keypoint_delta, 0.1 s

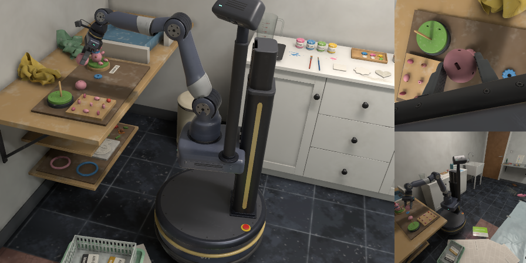R -470 921 1845, -48 87 -12, -25 0 97, 51. Base. Camera 1095, 3 57 82, 100 -5 0

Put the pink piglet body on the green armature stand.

R479494483515499491498499473 B500500500
